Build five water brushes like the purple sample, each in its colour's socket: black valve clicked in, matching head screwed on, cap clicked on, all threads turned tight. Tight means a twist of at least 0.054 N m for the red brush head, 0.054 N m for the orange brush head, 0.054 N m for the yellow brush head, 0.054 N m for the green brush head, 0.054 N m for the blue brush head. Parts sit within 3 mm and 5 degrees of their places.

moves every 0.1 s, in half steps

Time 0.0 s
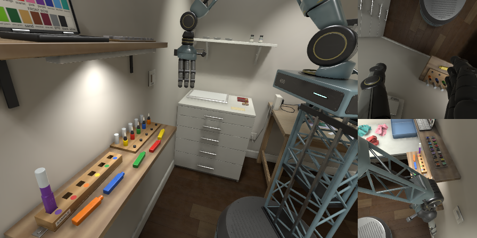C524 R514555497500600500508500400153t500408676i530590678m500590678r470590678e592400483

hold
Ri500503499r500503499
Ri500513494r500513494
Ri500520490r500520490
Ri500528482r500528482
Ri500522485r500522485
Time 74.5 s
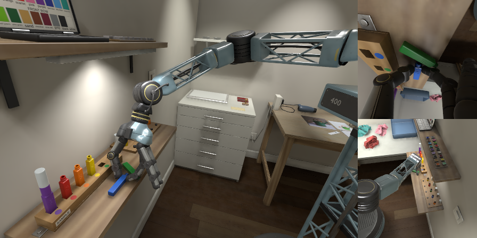C524 R468608368480587455596509475015t500481675i530615666m500520677r470619662e571507461

Ri500495503r500492506
Ri500494504r500492505
Ri500493504r500492505
R500500502i500493504r500492505
R502496502i500496502r500492505
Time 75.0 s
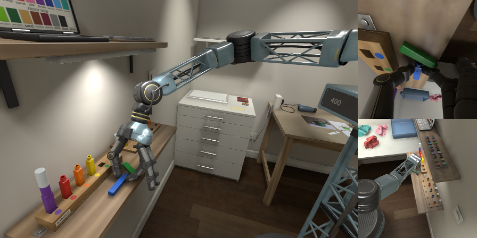C524 R468608368480587455596509475015t500481676i530604672m500520677r470605671e571507461

R502490502i500496502r500493504
R502484500502498502500t500506498i500496502m500491497r500496502
R500472500506492512500t500503499m500495499r500499500
R502460500514484524500i500499500r500501499
R504448504526472538500m500493498e516430512
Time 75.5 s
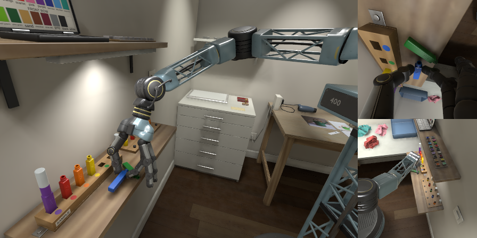C524 R468604369477587457597515479016t500481676i530599675m500520677r470599675e572502462

R506446506534464548500t500505498i500499500m500491497r500499500
R504452508540462548500t500506498i500498501m500490497r500497501
R504458510540464544500t500507498i500497501m500488496r500496501
R502462510544464542500t500508497i500497501m500487495r500497501e506442494
R500466514548464540500t500509497m500486495r500498501e510480504
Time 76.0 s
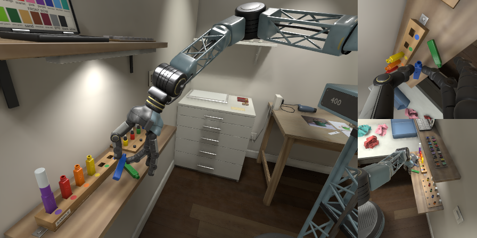C524 R468591371452584475581554523015t500481676i530596675m500520677r470596675e575482463

R496468516552464538500i500499501e508496506
R490468518556466538500
R486472522564466538500i500499501m500486495
R480474524568466536500
R472482528572470532500
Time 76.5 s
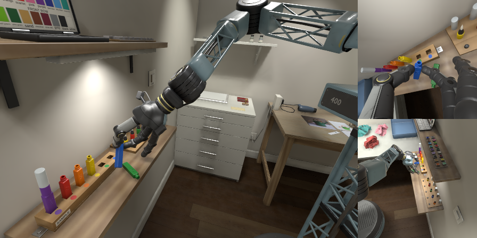C524 R466583376432573494551553568015t500481676i530595676m500520677r470595676e574477460

R466490532574474529500e452476452
R462498530572478525500e446484446
R460506526566482518500e442490440
R464514522554488514500
R472520516534494508500
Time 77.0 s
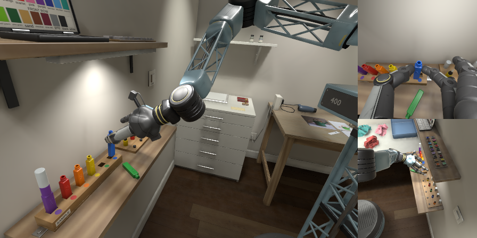C524 R456582384416552517524507597015t500481676i530595676m500520677r470595676e562472448

R484520512518498504500
Rt500508497m500487495
Rt500505498i500499500m500492497r500499501
R500500500500502500500t500503499i500502499m500494498r500502499
Ri500505498r500504498
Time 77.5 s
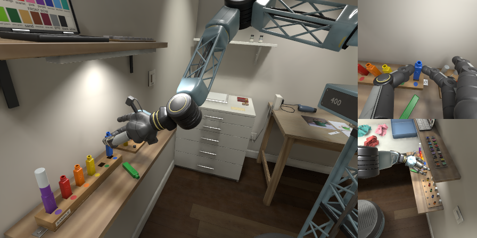C524 R454585385415549520523500597016t500481676i530594676m500520677r470595676e559474445

Ri500506497r500506497
Ri500505497
hold
Ri500503499r500502499
hold
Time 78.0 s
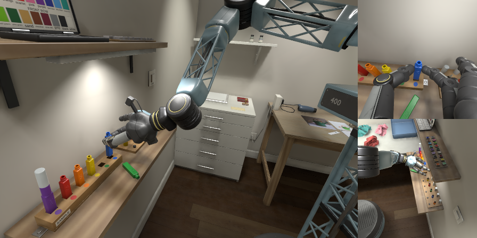C524 R453585385415549520523500597016t500481676i530602673m500520677r470601673e559474445

R502500500504498500500
R502500498508498500500
R502502498508498500500
R502506498i500501499r500501499
R502512500
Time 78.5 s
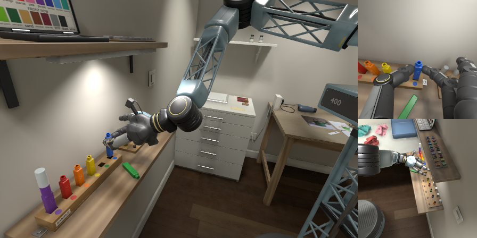C524 R454586385415548521522496597016t500481676i530603673m500520677r470602673e558474443

R502516500
R500520500
R500520500
R500520500
R500518500
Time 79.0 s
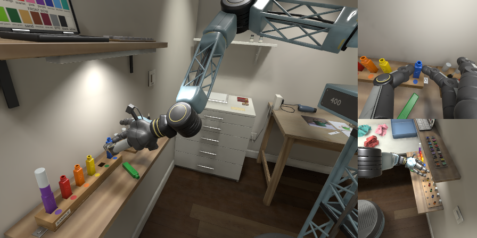C524 R454591385415548521522496597016t500481676i530604672m500520677r470602672e556478443

R500516500
R500512500
R502508500
hold
hold
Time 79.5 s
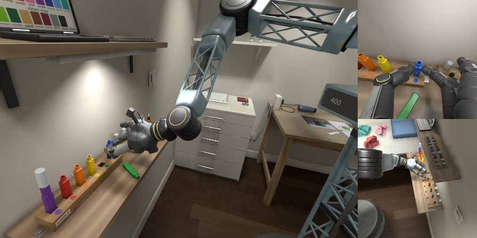C524 R454593385415548521522496597016t500481676i530604672m500520677r470602672e556480443

hold
Rt500502499i500499500m500496499
Rt500501500i500499500m500499500
Rt500499500i500501500m500501500
Ri500501500
Rt500499500m500501500
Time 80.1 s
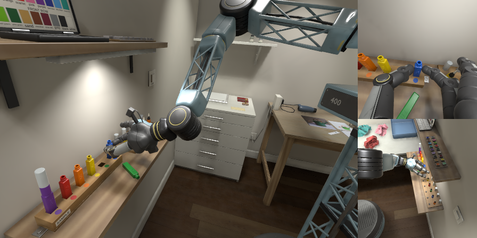C524 R454593385415548521522496597018t500480676i530604672m500521678r470602672e556480443

Rt500498500m500501500
hold
hold
R508498498t500496500i500510494m500502500r500511494
R528496494i500515490r500516490
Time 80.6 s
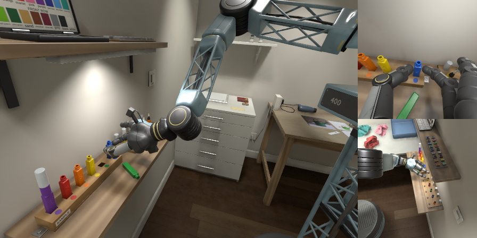C524 R454593385415548521522496597022t500477676i530606671m500523678r470604671e556480443

R546496484494506494500i500514490m500501500r500517488e514504518
R556504470484518480500i500511492r500512491e506508508
R558512458476532468500i500508494r500508494e494502494
R552514454474540462500r500505496e482494478
R548516456474544460500i500503497
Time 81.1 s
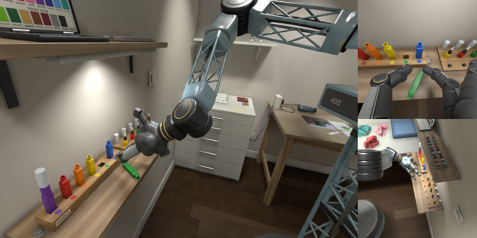C524 R467594379426562527536503593026t500475676i530623659m500524678r470624658e556480443

R544516462476546460500
R542522460478546460500i500502498r500502498
R534524464484540466500i500505496
R520524478490528476500r500504496
R508520494494516488500i500503497
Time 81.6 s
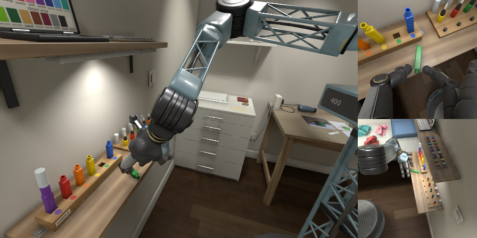C524 R478601370463586534569501572026t500474676i530624657m500524678r470622659e550483436

hold
hold
Rr500504496
R500500498
hold
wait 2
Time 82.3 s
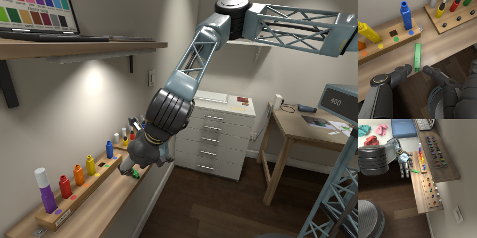C524 R478602370465587534571501570026t500474676i530625657m500524678r470622659e549485436

R498508502500500498500e498512500
R496516502e496516498
R494524504e496520498
R492524506502500500500e496518498
R494520506
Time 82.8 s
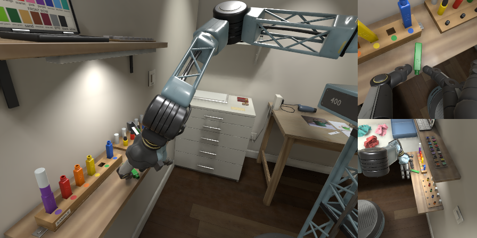C524 R477606371466587535571499570026t500474676i530625656m500524678r470622659e549488435

R496516504
hold
hold
hold
Rt500504500m500497500r500503497
Rt500505500m500495500
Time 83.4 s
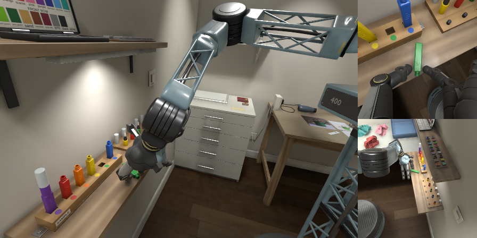C524 R477608371466587535571500570024t500475676i530625656m500523678r470622660e548489435

hold
Rt500506500m500495500r500503497
Rt500501500m500499500
Rt500504498i500498502m500494498r500502498
Rt500508497i500493506m500489496r500499501
Rt500510496m500486494r500495504
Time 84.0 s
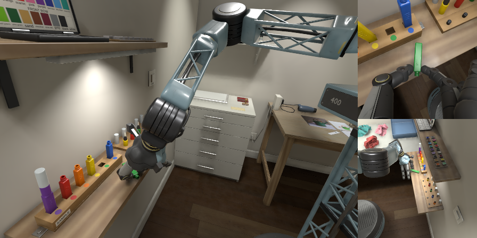C524 R477608371466587535571500570016t500479676i530623658m500518678r470620661e548489435

Ri500492506r500493506
Rt500510497i500492506m500486495r500492506
Ri500492506m500487495r500493505
Ri500492505r500495503
Ri500492505
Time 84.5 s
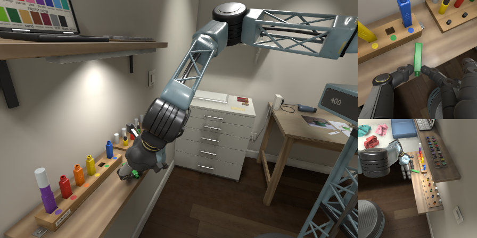C524 R477608371466587535571500570015t500480676i530611668m500518677r470607671e548489435

Ri500492505r500501499
R500500502i500492505
R500496502i500492505
R500490502i500493504
R502484500502498500500t500506498m500491497
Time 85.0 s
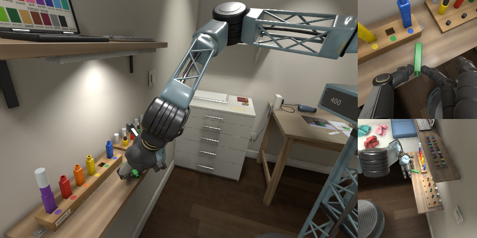C524 R477607371466587535571500570015t500480676i530600674m500518677r470603673e548489435

R502472500504488498500t500504499i500498500m500494499
R500462500510474494500i500501499r500507495
R498452502518454490500i500503498m500494498r500508495
R500454502526438488500t500505498m500492497e508434490
R500458504532430486500t500506498i500499500m500490496r500505496e508430486
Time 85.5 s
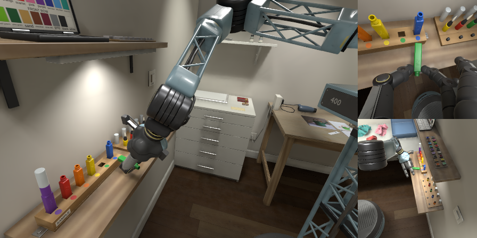C524 R476598371461585535547487587016t500480676i530599674m500519678r470608671e550477434

R498464506534428486500t500507498i500497501m500489496r500501499e508434484
R494468506538428486500t500508497m500488495e506432478
R494472506540428486500t500509497i500498501m500486495r500495503e506436474
R492474504542428486500i500498501m500486494r500494503e504436468
R492476504542430486500e504438466
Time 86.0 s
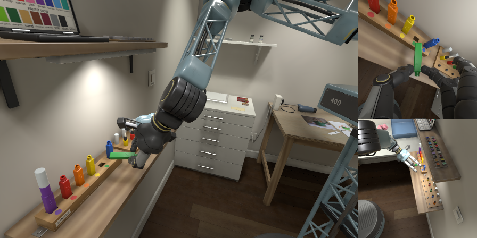C524 R475590373449579533485454587015t500480676i530596675m500518678r470605672e551460428

R490478504546432486500r500495503e502442462
R488478506548432486500r500494503e502446458
R486480504550434486500e500448454
R484480504550436488500e500450454
R484484504552436488500r500497501e498456450
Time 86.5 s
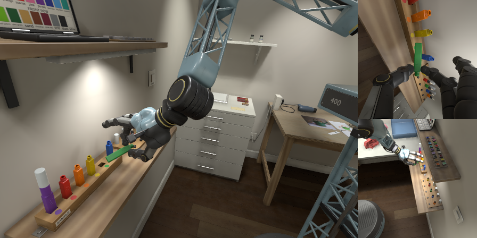C524 R471584373438572531439430538015t500480676i530595676m500518678r470597675e552447417

R482484504554438488500e496460448
R480486504556440488500e494464446
R478488502558440490500e492470444
R474490502560442490500e490478442
R472492502560444490500
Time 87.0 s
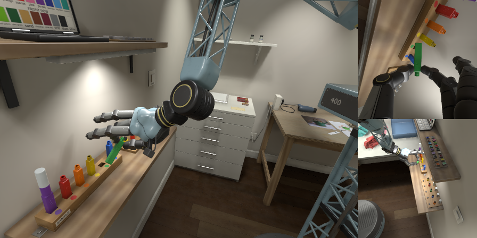C524 R466581374427563528431436465015t500480676i530595676m500518678r470595676e550438404

R468494502562446490500
R468498500564446490500
R466502498566448492500e480504438
R462504500564452494500e480510442
R464510500558458494500e478516446
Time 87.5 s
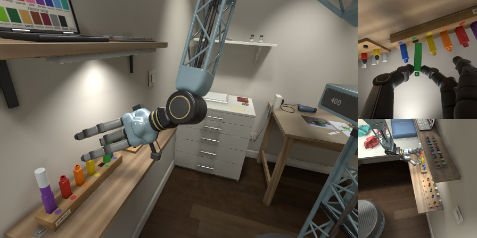C524 R457581374419553525458477412015t500480676i530595676m500518678r470595676e546437388

R466512498550466496500e478520450
R474516498532480498500
R478520498514492498500
hold
R496506500t500506498i500499501m500491497r500499500
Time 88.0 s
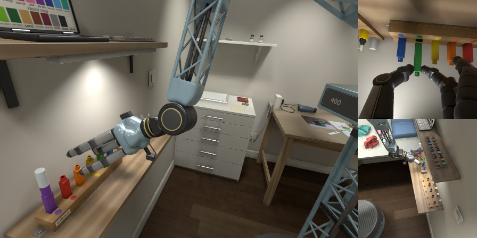C524 R450585373416549523474501404015t500480676i530595676m500518678r470595676e542442380

Rt500504498i500501500m500494498r500501500
Ri500503499r500503498
Rt500504499i500505498r500505498
Ri500505497r500505497
hold
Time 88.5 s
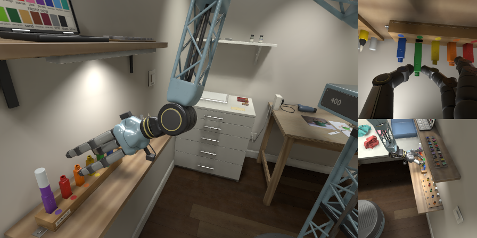C524 R450585374416549523473500404016t500479676i530599674m500519678r470599674e542442380

hold
R502502500498498500500
R504504500i500502499r500502499
R504506500498498500500
R502508498
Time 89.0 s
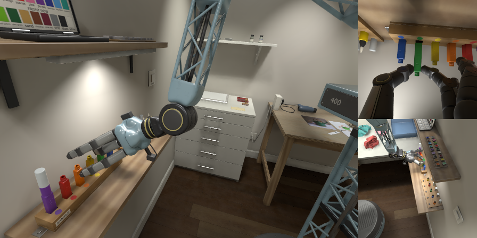C524 R451586374416549522474499403016t500479676i530602673m500519678r470602672e542442381

R500512498
R500516500
R500520500
R500522500
R502520500
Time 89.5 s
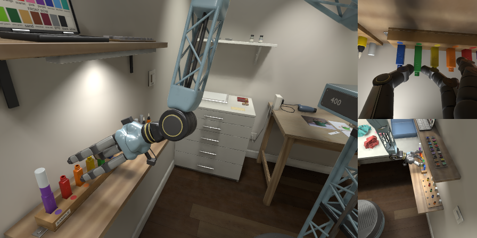C524 R451590373416549522474499403016t500479676i530602672m500519678r470602672e540446381

R502518500
R500514500
R500512500
hold
R500502502
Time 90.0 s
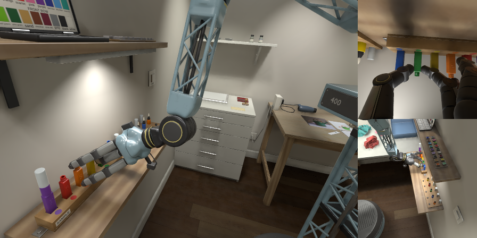C524 R451593373416549522474499403016t500479676i530602672m500519678r470602672e539449381

Rt500505498
Rt500504498
hold
Rt500502499m500497499
R500500500t500500501m500499500
Rt500499500m500501500
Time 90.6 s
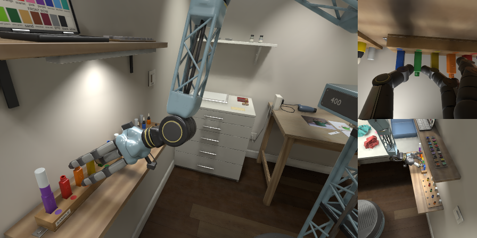C524 R451593374416549522474499403017t500479676i530602672m500519678r470602672e539449381

Rt500499500m500501500
Rt500498500m500502500
Rt500498500
Rt500498500m500502500
Rm500501500
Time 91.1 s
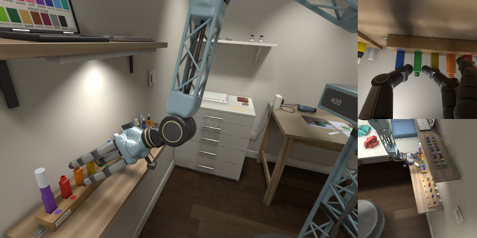C524 R451593373416549522474499403021t500477676i530602672m500521678r470602672e539449381

R506496498e502498506
R516490496
R526484494496502500500t500497500i500505497m500502500r500505497
R532480490492506500500t500493500i500513492m500506500r500513492
R528480492478516504500t500492500i500517489m500508500r500517489
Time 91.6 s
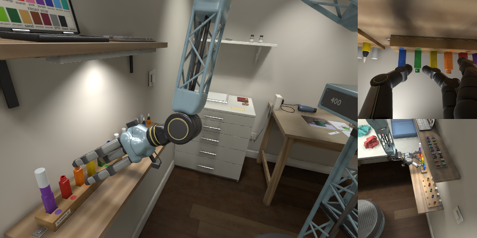C524 R455591372416550522473497404027t500474676i530607670m500524678r470607670e540446382

R520486496460530506500i500515489m500507500r500515489e514488540
R514492502444542508500i500510492r500510492e514498558
R510494502438548508500i500506495r500506495e514502564
R508494502438552510500i500504497e512506562
R506494504440552512500e510512560
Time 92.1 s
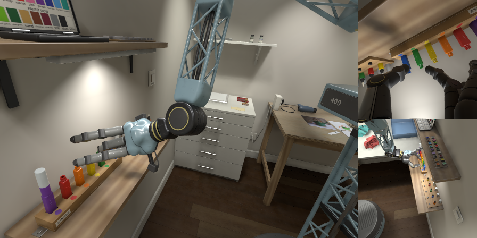C524 R459588372422556527444455431039t500468676i530624658m500530678r470624658e544445395

R504494506440552512500r500501499
R506494506442554514500
R508492508444556514500e512520558
R508494510446556514500e514524560
R506492514450552514500e516520556
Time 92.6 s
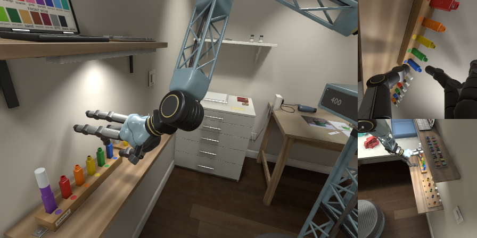C524 R461586374430563533432427494040t500468676i530624657m500530678r470624657e547449410

R506492512458546514500e512520546
R506492508468536512500
R504496506478526508500
R502498504486516504500
hold
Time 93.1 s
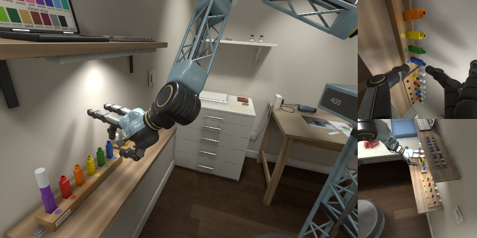C524 R462585377435567536442426533040t500468676i530624657m500530678r470624657e549452418

hold
hold
Rt500496501m500503501
Rt500482505m500517504
Rt500461505m500539504
Rt500448500m500551500
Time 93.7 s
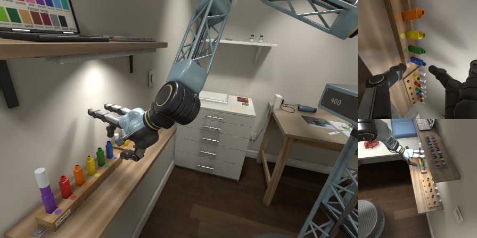C524 R462585377435567536442426534070t500453681i530624657m500547682r470624657e549452418

Rt500458497m500544496
hold
Rt500485495
hold
Rm500501499
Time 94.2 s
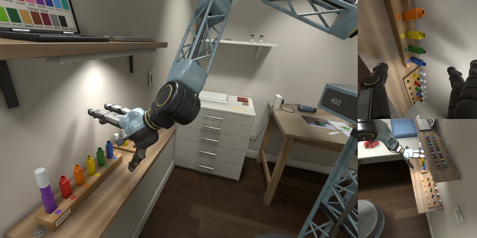C524 R462585377435567536442426534153t500410677i530624657m500590679r470624657e549452418

R500500502t500501499m500497499
R500502502t500505500m500493500
R500502504t500509500m500491500
Rt500510500m500490500
Rt500510499m500490499
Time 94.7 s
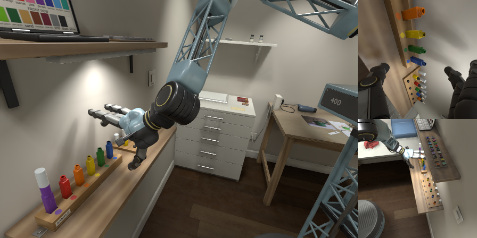C524 R462585377435567536442426534140t500417677i530624657m500580679r470624657e549453418

Rt500508499m500489499
Rt500507499m500489499
Rt500506500m500489500
Rt500507500m500489500
Rt500507500m500489501
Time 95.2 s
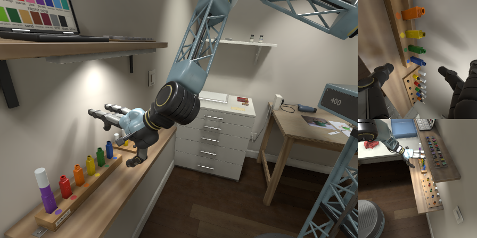C524 R462585377435567536442426534113t500428676i530624657m500563678r470625657e549453418

R502500502494508502500t500508500m500489501
R504502504488518504500t500509500m500489500
R506504508484524506500t500509500m500488498
R506504512484526506500t500509500m500489493
R506504516484528506500t500509500m500489489e504518522
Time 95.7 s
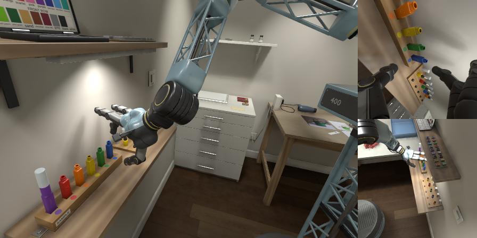C524 R463586379438569539451428549084t500439676i530624657m500546676r470625657e549455420

R508504518484528506500t500509500m500490485
R510506520484528506500t500509500m500490488
R512506520484528506500t500509497m500490493
R512506520484528506500t500510492m500490497
R510506520484528508500t500511487m500490499
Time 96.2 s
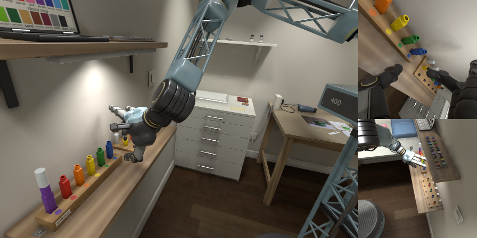C524 R466587384445572543469435569054t500452674i530624657m500530660r470625657e550459426

R510506520486528508500t500511484m500489499e504520520
R512506520486530508500t500511488m500495500e504524522
R512506522486530508500t500509493m500495500
R510506524488530508500t500507498m500496500
R510508522488528508500t500506500m500497500
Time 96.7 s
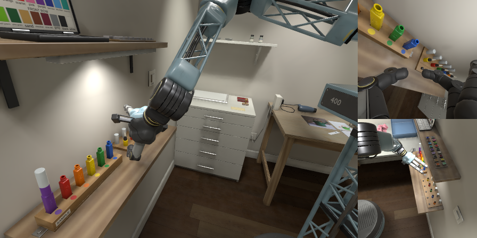C524 R469589390452574547494443582028t500468657i530624657m500519660r470625657e552464431

R510508518488528508500t500505501
R510506522488530508500t500507501
R510506522488530508500e506520518
R508508520490530510500t500505500e504524518
R508508520490530510500t500505500
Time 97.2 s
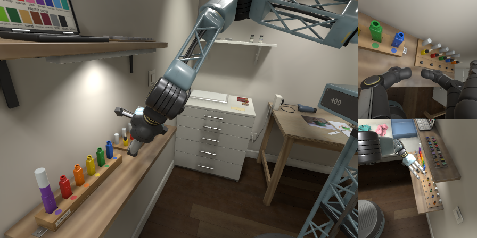C524 R471591395459576551520453586019t500476658i530624657m500518660r470625657e553468435

R506506520490530510500t500500499
R506508520490530510500t500501499i500498502m500496499r500498502
R506510518492528510500t500501500i500501500m500499500r500501500
R504510518492530510500t500501500
R502508518492530510500t500503499i500499501m500497499r500498502
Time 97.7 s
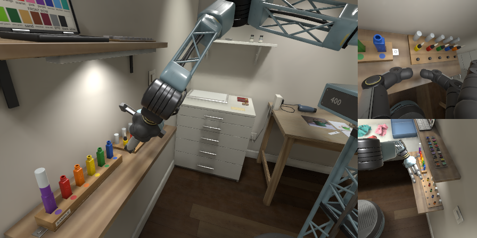C524 R473593400466577555546463581015t500478658i530625657m500516659r470625657e553473438

R502508518492530510500t500502500i500499500m500501500r500499500e502528512
R502510518494530510500i500500499
R500512518494530512500i500502498m500502501r500501499
R498510516494530512500i500505496r500502499
R498512514494530512500i500505496
